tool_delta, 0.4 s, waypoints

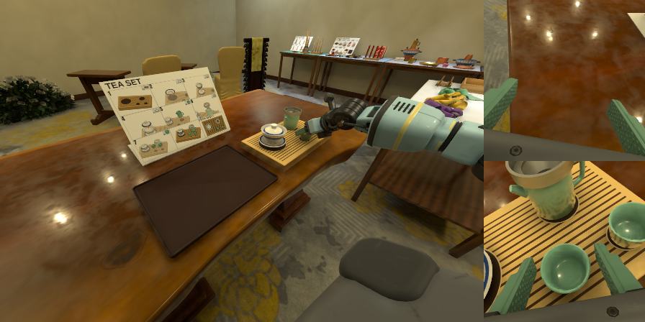R 264 337 633, -24 66 71, 95 0 32, 68. L -509 228 54, -32 60 73, 93 4 37, 105. Base. Head -33 38. Camera 1165, 0 61 79, 100 0 0

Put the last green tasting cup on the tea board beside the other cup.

R512500454500500500500 B500500500
